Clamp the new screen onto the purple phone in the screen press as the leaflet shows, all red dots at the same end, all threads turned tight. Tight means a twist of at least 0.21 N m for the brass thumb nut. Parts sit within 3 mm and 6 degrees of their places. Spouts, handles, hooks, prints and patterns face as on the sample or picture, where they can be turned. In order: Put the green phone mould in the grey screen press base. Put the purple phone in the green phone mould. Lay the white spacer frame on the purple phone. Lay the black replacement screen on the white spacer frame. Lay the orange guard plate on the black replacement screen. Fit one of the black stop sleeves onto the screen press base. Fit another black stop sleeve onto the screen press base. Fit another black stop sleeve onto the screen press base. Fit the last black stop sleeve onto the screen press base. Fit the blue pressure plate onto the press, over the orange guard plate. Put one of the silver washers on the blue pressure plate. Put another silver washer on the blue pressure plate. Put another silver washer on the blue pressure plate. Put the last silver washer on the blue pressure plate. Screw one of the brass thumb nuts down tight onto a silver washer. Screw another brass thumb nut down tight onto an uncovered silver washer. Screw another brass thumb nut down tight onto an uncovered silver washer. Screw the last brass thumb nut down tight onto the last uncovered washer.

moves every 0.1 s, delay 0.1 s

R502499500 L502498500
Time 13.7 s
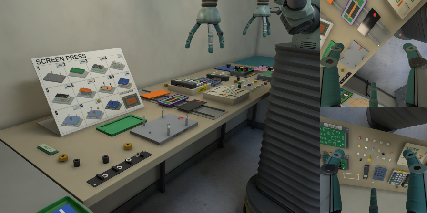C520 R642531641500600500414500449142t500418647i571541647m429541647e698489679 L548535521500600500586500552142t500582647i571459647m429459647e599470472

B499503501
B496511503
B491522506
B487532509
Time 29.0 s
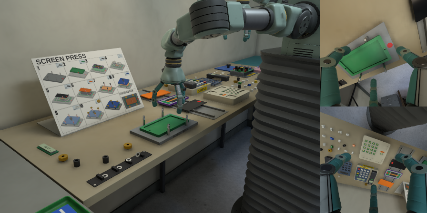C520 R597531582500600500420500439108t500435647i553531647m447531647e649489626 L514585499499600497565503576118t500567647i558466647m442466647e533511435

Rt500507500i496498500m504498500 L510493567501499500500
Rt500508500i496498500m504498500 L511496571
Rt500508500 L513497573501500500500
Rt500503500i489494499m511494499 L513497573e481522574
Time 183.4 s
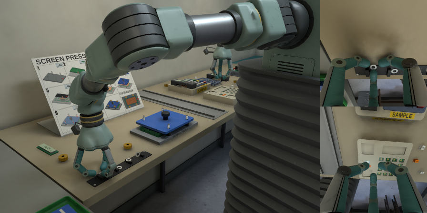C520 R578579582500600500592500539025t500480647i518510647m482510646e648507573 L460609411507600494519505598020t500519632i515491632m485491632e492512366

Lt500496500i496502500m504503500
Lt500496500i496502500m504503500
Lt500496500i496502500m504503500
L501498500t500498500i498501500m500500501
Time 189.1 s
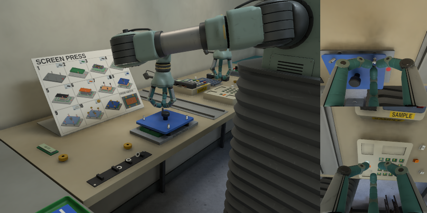C520 R578579582500600500592500539025t500480647i518510647m482510646e648507573 L504593505499600500518500598010t500515632i510494632m490495631e481527439

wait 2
L500502500
L500505500
L500507500500501499500
L500506500
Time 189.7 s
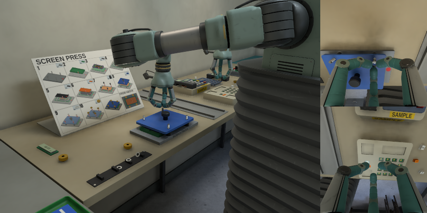C520 R578579582500600500592500539025t500480647i518510647m482510646e648507573 L504594506499600500518500598010t500515632i510494632m490495631e481527439

L501504499
L501502499500500500500
Li498504498m502501499
Lt500497499
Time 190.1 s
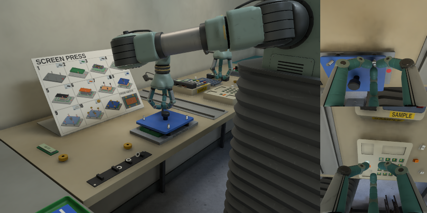C520 R578579582500600500592500539025t500480647i518510647m482510646e648507573 L504595506500600500519500598010t500515632i510494632m490495631e481528439

Lt500497498i497504497m503502498
hold
L501500499
L501495499t500497499
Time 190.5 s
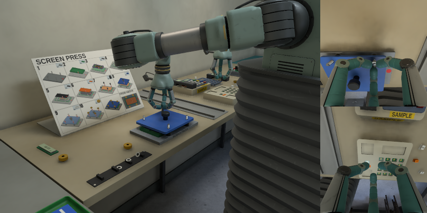C520 R578579582500600500592500539025t500480647i518510647m482510646e648507573 L504595506500600500519500598010t500515632i510494632m490495631e481528439

L501490498
Li498504498m502501499
L501492499t500498499i498503499
Lm501501499
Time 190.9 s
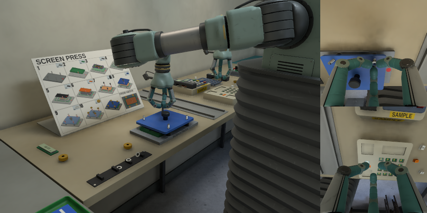C520 R578579582500600500592500539025t500480647i518510647m482510646e648507573 L504594506500600500519500598010t500515632i510494632m490495631e481527439

hold
hold
hold
L500502499
L500505500
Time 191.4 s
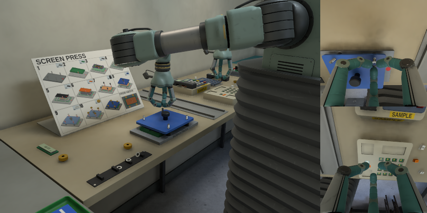C520 R578579582500600500592500539025t500480647i518510647m482510646e648507573 L504593506500600500519500598010t500515632i510494633m490495631e481527439

L500507500
L501507500
hold
hold
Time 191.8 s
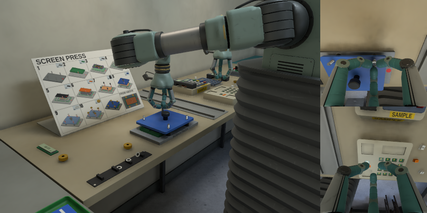C520 R578579582500600500592500539025t500480647i518510647m482510646e648507573 L504595506500600500519500598010t500515632i510494632m490495631e481528440

Li498503498m502501499
Lt500497498i497504497
Lm503502498
hold
L501500499
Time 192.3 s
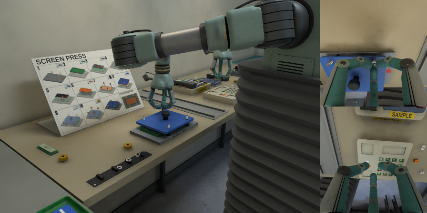C520 R578579582500600500592500539025t500480647i518510647m482510646e648507573 L504595506500600500519500598010t500515632i511494632m490495631e481528440

L501495499t500497499
L501491499
L501490499i498504498m502501498
Lt500498499i498503499m501500499
